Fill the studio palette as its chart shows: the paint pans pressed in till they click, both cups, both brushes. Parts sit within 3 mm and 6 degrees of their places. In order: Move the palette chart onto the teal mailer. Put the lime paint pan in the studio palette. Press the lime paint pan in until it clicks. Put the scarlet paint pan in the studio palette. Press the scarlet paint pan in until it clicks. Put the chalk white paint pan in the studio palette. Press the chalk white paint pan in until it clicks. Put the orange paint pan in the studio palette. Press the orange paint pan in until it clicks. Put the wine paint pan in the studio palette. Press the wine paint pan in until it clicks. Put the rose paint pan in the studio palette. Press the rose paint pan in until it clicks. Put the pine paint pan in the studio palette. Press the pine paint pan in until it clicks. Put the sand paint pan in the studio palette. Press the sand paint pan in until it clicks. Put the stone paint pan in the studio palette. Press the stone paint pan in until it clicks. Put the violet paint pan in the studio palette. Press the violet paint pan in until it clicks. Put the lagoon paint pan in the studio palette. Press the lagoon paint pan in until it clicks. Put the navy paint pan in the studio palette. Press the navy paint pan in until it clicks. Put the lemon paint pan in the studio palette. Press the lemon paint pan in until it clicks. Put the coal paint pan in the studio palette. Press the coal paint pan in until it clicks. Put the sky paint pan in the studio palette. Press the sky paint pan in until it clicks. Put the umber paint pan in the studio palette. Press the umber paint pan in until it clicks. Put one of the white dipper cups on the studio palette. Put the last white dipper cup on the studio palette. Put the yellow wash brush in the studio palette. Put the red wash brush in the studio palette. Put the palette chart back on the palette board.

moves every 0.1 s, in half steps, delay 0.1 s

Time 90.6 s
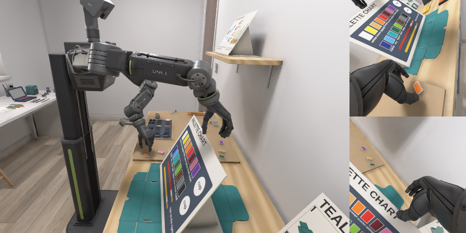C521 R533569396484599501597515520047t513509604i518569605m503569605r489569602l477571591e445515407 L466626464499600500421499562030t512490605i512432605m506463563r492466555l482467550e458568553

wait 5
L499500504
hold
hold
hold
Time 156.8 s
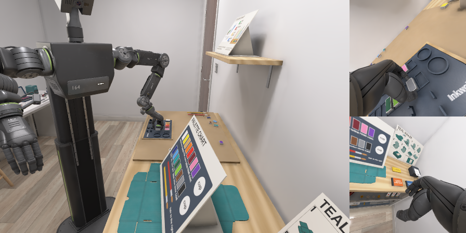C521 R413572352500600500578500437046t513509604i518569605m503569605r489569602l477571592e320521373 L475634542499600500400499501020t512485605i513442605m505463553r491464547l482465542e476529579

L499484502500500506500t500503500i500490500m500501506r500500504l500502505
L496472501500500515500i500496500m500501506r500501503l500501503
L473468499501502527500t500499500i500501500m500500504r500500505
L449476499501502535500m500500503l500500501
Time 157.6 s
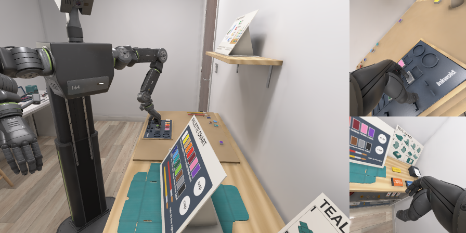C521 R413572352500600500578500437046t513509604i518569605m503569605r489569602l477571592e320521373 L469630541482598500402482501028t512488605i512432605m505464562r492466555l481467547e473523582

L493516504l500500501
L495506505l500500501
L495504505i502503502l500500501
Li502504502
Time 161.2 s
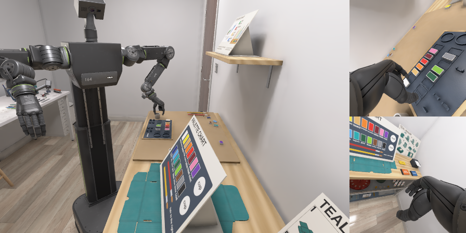C521 R389572398500600500566500425046t513509604i518569605m503569605r489569602l477571592e301521432 L475620576499600499402499519027t512488605i513434605m505464562r492466555l482467550e484519615

L498498491
hold
hold
hold
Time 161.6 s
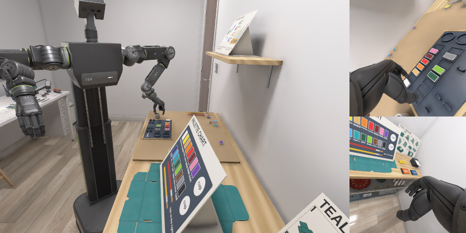C521 R388573397500600500565500424046t513509604i518569605m503569605r489569602l477571592e300521435 L475619575500600500402500519027t512488605i513434605m505464562r492466555l482467550e485519616

hold
hold
hold
hold
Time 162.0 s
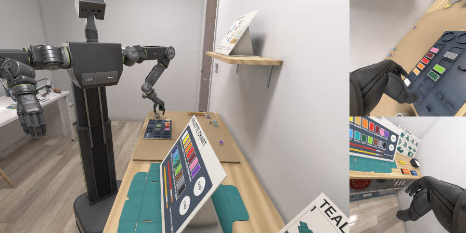C521 R388572398500600500566500424046t513509604i518569605m503569605r489569602l477571592e300521435 L475620576500600500402500519027t512488605i513434605m505464562r492466555l482467550e485519616

hold
hold
hold
L506496502500504500500
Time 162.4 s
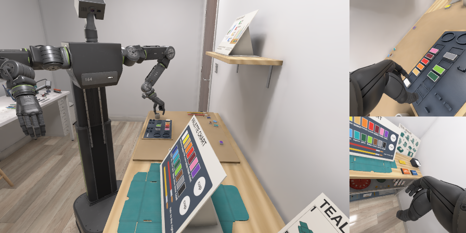C521 R388572398500600500566500424046t513509604i518569605m503569605r489569602l477571592e300521435 L475619575500600500402500519027t512488605i513434605m505464562r492466555l482467550e485519616

L534482497507518498500t501502500i500498500
L572464488514536495500
L614458477518550494500
L645460469519556493500
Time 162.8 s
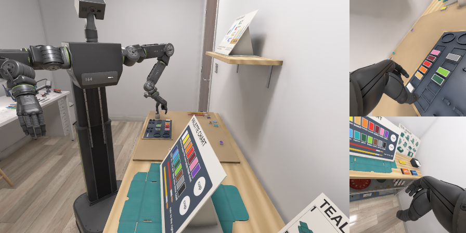C521 R388572398500600500566500424046t513509604i518569605m503569605r489569602l477571592e300521435 L481617574501600504404500529029t513490605i513432605m505464562r492466555l482467550e483515617

L663468457517556490500
L669474448516556488500
L669480434514556487500
L666484422514554487500
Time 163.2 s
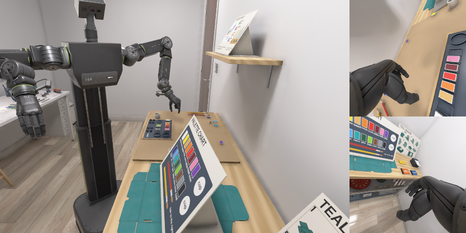C521 R388572398500600500566500424046t513509604i518569605m503569605r489569602l477571592e300521435 L506612568508599513418499557029t513490605i513432605m505464562r492466555l482467550e480506618

L661490411512554485500
L653494400511554482500
L645500390509554482500
L637506382509554482500
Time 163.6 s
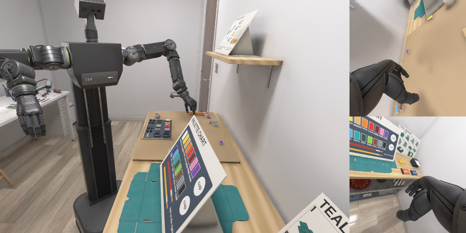C521 R388572398500600500566500424046t513509604i518569605m503569605r489569602l477571592e300521435 L532611554520597517438499579029t513490605i513432605m505464562r492466555l482467550e487511612

L629510373507552481500
L620516369507552481500
L608524361505552481500
L597532354503554480500
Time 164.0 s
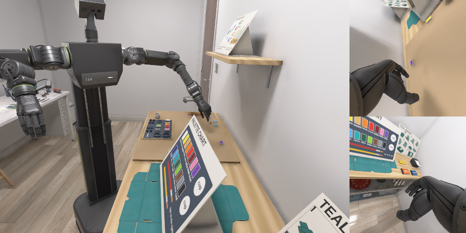C521 R388572398500600500566500424046t513509604i518569605m503569605r489569602l477571592e300521435 L553613535533593514463499593029t513490605i513432605m505464562r492466555l482467550e494530605

L583542352504556478500
L569550359501554480500
L548560384500540484500
L529562417499524489500
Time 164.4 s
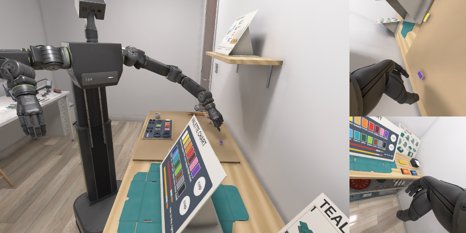C521 R389572398500600500566500424046t513509604i518569605m503569605r489569602l477571592e300521435 L567619513544590505490500600029t513490605i513432605m505464562r492466555l482467550e498552586

L513550452500512494500
L502530476
hold
hold
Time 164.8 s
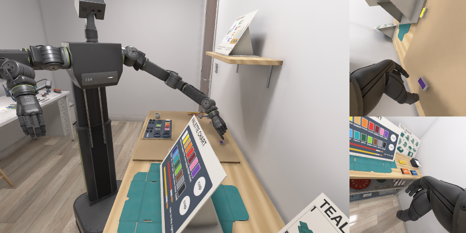C521 R388572398500600500566500424046t513509604i518569605m503569605r489569602l477571592e300521436 L570626504548588501498500600029t513490605i513432605m505464562r492466555l482467550e498560572

hold
hold
L496528501t500497500i500503500
L496552501501498498500t500495500i500505500
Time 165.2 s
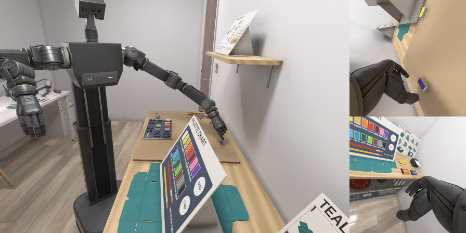C521 R388572398500600500566500424046t513509604i518569605m503569605r489569602l477571592e300521435 L570627504548588501498500600029t513490605i513432605m505464562r492466555l482467550e498560571

L496560501
L498546501t500495500i500505500
Lt500495500i500505500
L498510501i500505500
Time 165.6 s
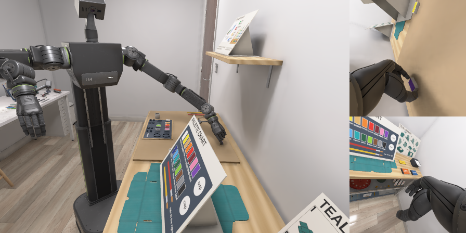C521 R388572398500600500566500424046t513509604i518569605m503569605r489569602l477571592e300521435 L570635504548588501497500600021t513484605i513438605m505464562r492466555l482467550e496565567

Lt500495500i500505500
Lt500495500i500505500
Lt500497500i500501500
Lt501494499i501505499
L499498502t501489497i501510497m500500498r500500498l501500498
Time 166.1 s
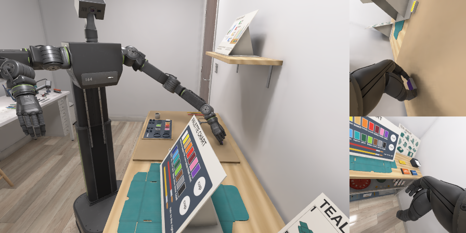C521 R388572398500600500566500424046t513509604i518569605m503569605r489569602l477571592e300521435 L570636504549587501497500600016t512482605i513442606m505464562r492466555l482467550e495565566

L499488502t502485496i502514496m500500497
L495476505500504500500t501488497i501512497r500500497
L467466516500528500500t501493498i501507498m500500497l500500498
L433460532500556500500t500495499i500506499r500500498
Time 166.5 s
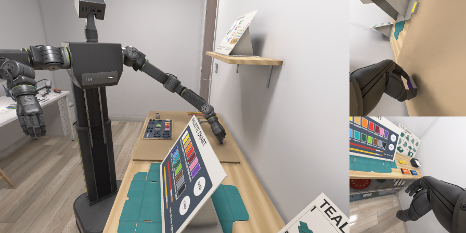C521 R388572398500600500566500424046t513509604i518569605m503569605r489569602l477571592e300521435 L570634504549587501498500600014t513480605i513443605m506464559r492466553l482467548e496565567

L392464548499578502500t501493499m500500497r500500498l500500498e489476609
L364468559499588502500t501491498i501508498r500500498l500500498
L344478566499592502500t501490498i502509498m500500498r500500498
L332484569499594502500t501489498i502511497m500500498r500500498l500499498
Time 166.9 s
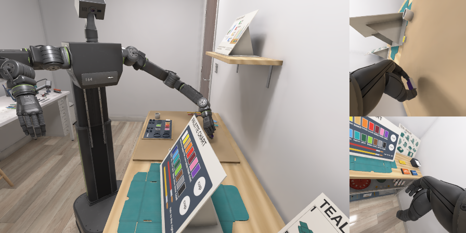C521 R388572398500600500566500424046t513509604i518569605m503569605r489569602l477571592e300521436 L554629511545588483536499593015t513481604i513443605m506464556r492466551l482467546e494561582

L328490570498594501500t500488498i501512497r500499498
L326492571499592502500t500487497i501513496m500499498e483446578
L326496571499592504500r500499499l500499499e487444563
L328498570499592504500r500499499l500499499e493444548
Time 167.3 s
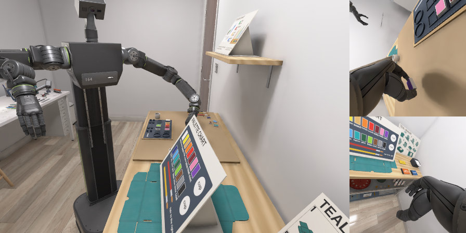C521 R388572398500600500566500424046t513509604i518569605m503569605r489569602l477571592e300521435 L527628521533587464576498565015t512481605i512443605m506463554r492466549l482466544e491554599

L333504567499592504500t501486497
L344506564499590504500
L365510555499578502500
L392514546499562502500r500499499
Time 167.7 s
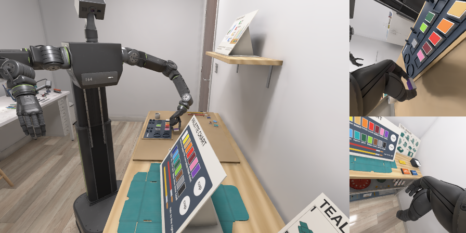C521 R388572398500600500566500424046t513509604i518569605m503569605r489569602l477571592e300521435 L501628531512587453597499523015t512481605i512443605m506463553r492465548l482465543e490546605

L430516531501540502500
L460514516
L483510508
Lt501491498i502509498
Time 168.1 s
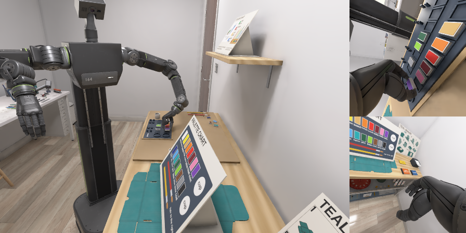C521 R388572398500600500566500424046t513509604i518569605m503569605r489569602l477571592e300521435 L490631535501588452600499501015t512480605i512443605m506463553r492464547l482465543e489545606

Lt500494499i501505499
Lm500500501r500500501l501501501
hold
Li501506499m500500502r500501502
hold
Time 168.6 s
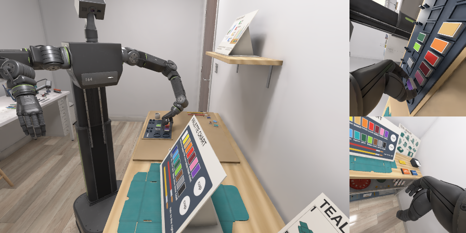C521 R388572398500600500566500424046t513509604i518569605m503569605r489569602l477571592e300521435 L489631535500588452600500500016t512481605i513442605m506463554r492464548l482465544e489546606

L499504502
L499510502499498502500
L499516502
L498518499
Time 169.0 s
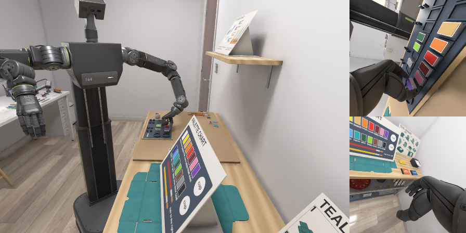C521 R388572398500600500566500424046t513509604i518569605m503569605r489569602l477571592e300521435 L490632535500588452600500500016t512481605i513442605m506463555r492465549l482466544e489546606

L496514501
L494508500
Lt501493499i500507499l500500501
L494502500
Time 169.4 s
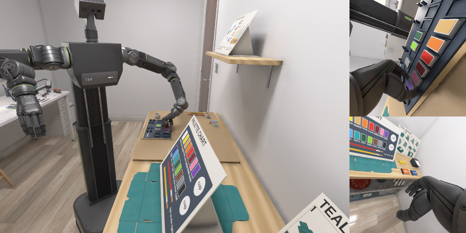C521 R388572398500600500566500424046t513509604i518569605m503569605r489569602l477571592e300521435 L489634535500588452600501501016t512481605i513443605m506463555r492465549l482466544e488549606

Lt502490498i501507498
Lt502488498i501508498m500500499r499499499l500500499
Lt502487497i501509498m500500498
Lt502486497i501510498r500499498
Lt501489498i501508498r500500499
L500500500t501496499i501502499m500500501
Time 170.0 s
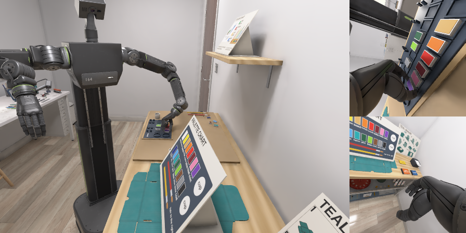C521 R388572398500600500566500424046t513509604i518569605m503569605r489569602l477571592e300521435 L489634535500588452600501501016t512482605i512444605m506463553r491464548l482466544e488548606

L502500501t500501500i500499500r500500501l500500501
Lt500501500i500498500r500500501
Lt500502500i500498500
Lt500503500i500498500
Lt500506500i500493500m500500501r500501501
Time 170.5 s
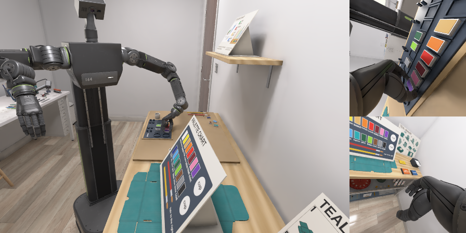C521 R388572398500600500566500424046t513509604i518569605m503569605r489569602l477571592e300521435 L489634535500588452600501501019t512484605i512442605m506463554r492464549l482466544e488549606

Lt501506500i500491500m500501504l500500501
L498496501502500499500t501502500i500492500m500500505r500500502l500500503
L498482499509500496500i500497500m500500505r500500502l501501504
L501470498519498493500m500500504r500502503
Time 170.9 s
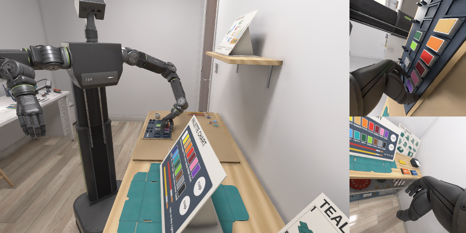C521 R388572398500600500566500424046t513509604i518569605m503569605r489569602l477571592e300521435 L489634535500588452600501501028t512489605i512433605m506463558r492465550l482466546e488549606

L511468497537496485500i500501500r500502503l501501502
L524474494555494480500r500501503l500500501
L536482491569494475500l500500501
L540486488572492472500e519544443
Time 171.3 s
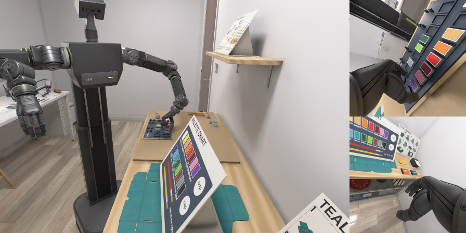C521 R388572398500600500566500424046t513509604i518569605m503569605r489569602l477571592e300521435 L491630535506594467600494502027t513488605i512433605m506463562r492467554l482467549e490546605

L534490490554494477500r500500501
L520496495
L508516500e506512479
L499534502e505510483
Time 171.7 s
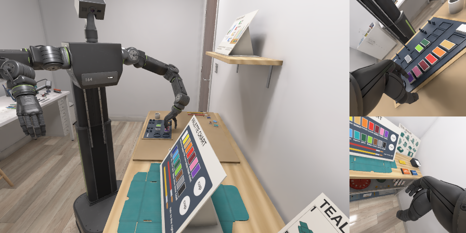C521 R388572398500600500566500424046t513509604i518569605m503569605r489569602l477571592e300521435 L497629535518598498598482501027t513488605i512433605m506463562r492467555l482467550e493552597

L499532502e502512486
L499524502501500498500e503508488
L504514501i500497501
L508504502i500495502
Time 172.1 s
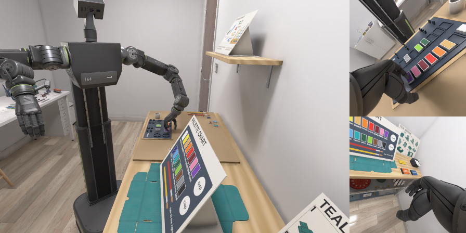C521 R387572398500600500566500424046t513509604i518569605m503569605r489569602l477571592e300521435 L496631535518598500598482501025t513488605i513437604m506463562r492467555l482467550e493552595

L507502504i500494502
L505502503i500494502
Li500495501
hold
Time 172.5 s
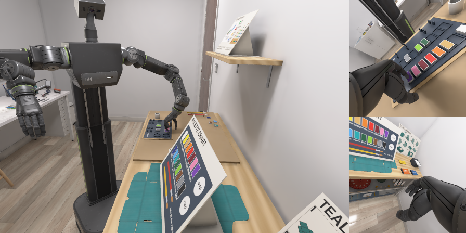C521 R388572398500600500566500424046t513509604i518569605m503569605r489569602l477571592e300521435 L497630535519598500598481501027t513488605i513434605m506463562r492467555l482467550e494551596

hold
L499490502t500502500i500494500
L501472502498496499500i500493500
L512458507496472501500
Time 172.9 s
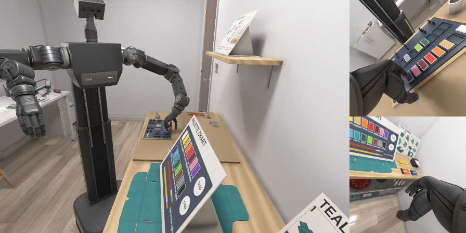C521 R388572398500600500566500424046t513509604i518569605m503569605r489569602l477571592e300521435 L497630535519598500598481501027t513488605i513433606m506463562r492467555l482467550e494551596

L525450513495446503500i500501500
L544456520493424502500i500503500
L559462526491414504500i500504500
L573472530489410501500
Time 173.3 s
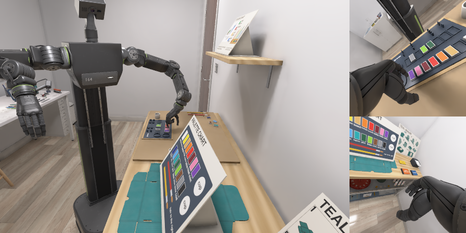C521 R388572398500600500566500424046t513509604i518569605m503569605r489569602l477571592e300521435 L500623536518598502596482523031t513490605i513429606m506463562r492467555l482467550e494544600

L582476534489410501500
L588482536490410499500
L591484539488410497500
L593488539489410495500
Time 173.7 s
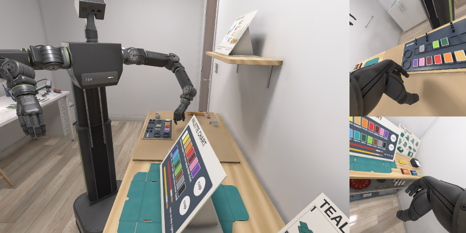C521 R388572398500600500566500424046t513509604i518569605m503569605r489569602l477571592e300521435 L512620541515599505573485566030t513490605i513431606m506463562r492467555l482467550e494532605

L597490540489410495500
L596494542491410494500
L598496543491410494500
L596498542494408492500
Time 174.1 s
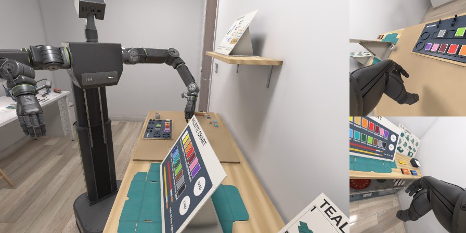C521 R388572398500600500566500424046t513509604i518569605m503569605r489569602l477571592e300521435 L527618547514599507533489594030t513490605i513431606m506463562r492467555l482467550e493525607

L596498542494408490500
L595500540494410490500
L595502540495410488500
L590506536497414489500
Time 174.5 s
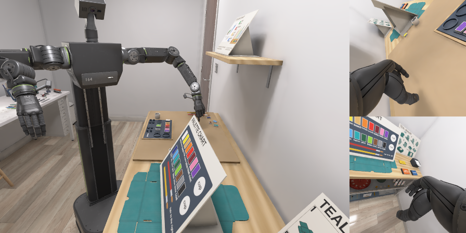C521 R388572398500600500566500424046t513509604i518569605m503569605r489569602l477571592e300521435 L543618553513599511484491598030t513490605i513431606m506463562r492467555l482467550e493523607

L584508535497418489500
L582508532499418489500
L586510535499414487500
L588514536502410486500
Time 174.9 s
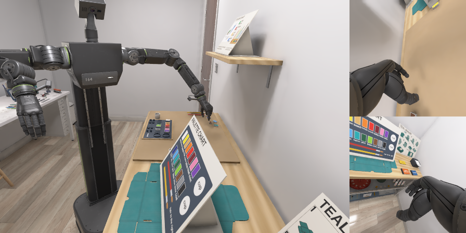C521 R388572398500600500566500424046t513509604i518569605m503569605r489569602l477571592e300521435 L556619559511598515442494581030t513490605i513431606m506463562r492467555l482467550e493527606

L586518535504408485500e498596475
L579526531506418487500e500602461
L567536526505434489500
L547534517504456493500
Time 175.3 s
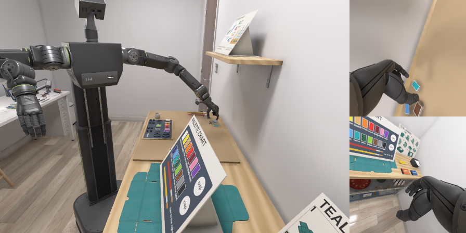C521 R388572398500600500566500424046t513509604i518569605m503569605r489569602l477571592e300521435 L570622564508597521411497545030t513490605i513431606m506463562r492467555l482467550e493541604

L525524509503476495500
hold
hold
hold
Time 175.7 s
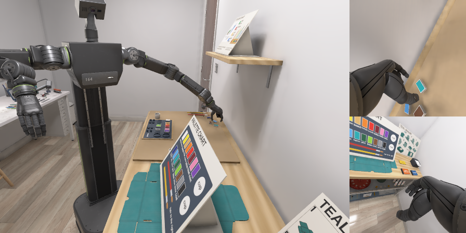C521 R389572398500600500566500424046t513509604i518569605m503569605r489569602l477571592e300521435 L576626566506597524404499528030t513490605i513431606m506463562r492467555l482467550e493550598

hold
L496528499t500499500i500501500
L496554499t500495500i500505500
L496560499
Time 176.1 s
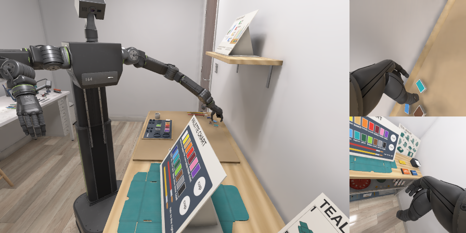C521 R388572398500600500566500424046t513509604i518569605m503569605r489569602l477571592e300521435 L576627567507597524404500527030t513490605i513432606m506463562r492467555l482467550e493551598

L498544499t500496500i500505500
L498524499t500496500i500506500
Lt500496500i500506500
Lt500496500i500507500
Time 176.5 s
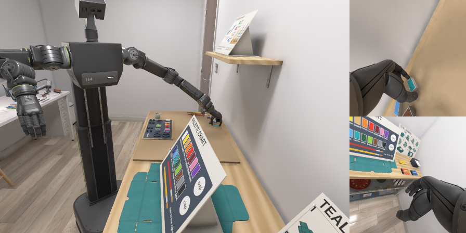C521 R389572398500600500566500424046t513509604i518569605m503569605r489569602l477571592e300521435 L576635566507597524404500527021t513485605i513438606m506463562r492467555l482467550e492557594

Lt500496500i500507500
Lt500495500i500508500
Lt500497499i501506498
L498498501t500492498i501510497m500500499r500499499l500500499
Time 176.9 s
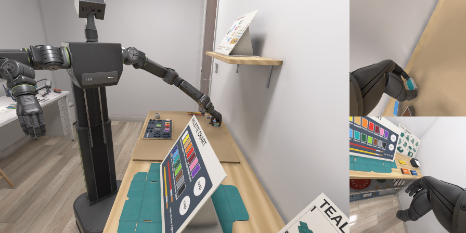C521 R388572398500600500566500424046t513509604i518569605m503569605r489569602l477571592e300521435 L576635566507597524404500527016t513482605i512442607m506463562r492467555l482467550e492557594

L498488501t501486497i503515495m500500497r500500497l500500498
L498478501500506500500t501485497i502514496
L498476501500528500500t501489498i502510498m500500497r500500498l501500498
L494480500500554500500t500493499i500506499m500500497r500500498l501500498
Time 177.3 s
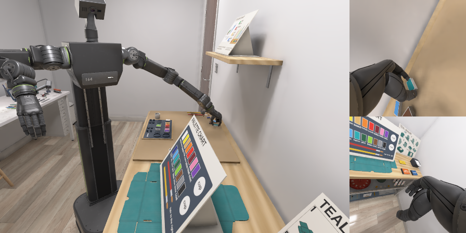C521 R389572398500600500566500424046t513509604i518569605m503569605r489569602l477571592e300521435 L576634566507597524404500528015t513482605i513444606m506463559r492467553l482467548e492556594

L491484502500570500500r500500498
L491482504498576499500t501492498i501509497m500500497r500500498l500500498
L488480507498578499500t501490498i501511497r500499498l500500498
L486476507499578498500t501488498i502512497m500500498
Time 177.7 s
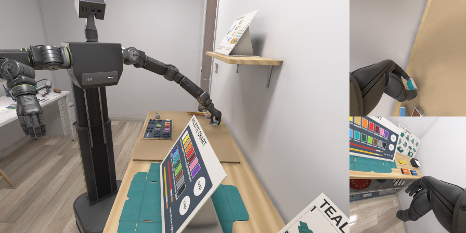C521 R388572398500600500566500424046t513509604i518569605m503569605r489569602l477571592e300521435 L575632566513597521418499557016t513482605i512443606m506463556r492467551l482467546e493551598

L478472504499582498500t501486497i502512497m500499498r500499498l500499498
L468470504497586497500t501485496i502514496
L454470502496590499500
L441472503496590499500t501486497m500500499r500499499l500499499
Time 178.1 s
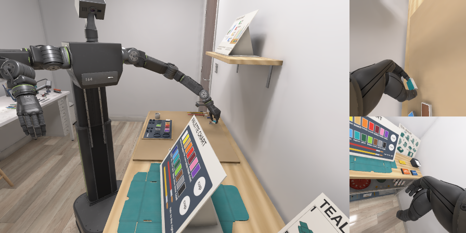C521 R388572398500600500566500424046t513509604i518569605m503569605r489569602l477571592e300521435 L572629567521597514449498586015t513481604i513444606m506462554r492466548l482466544e491549601

L427472503496590499500t501487497
L414474504498590499500
L399476506498590501500e487466534
L386478507498592501500
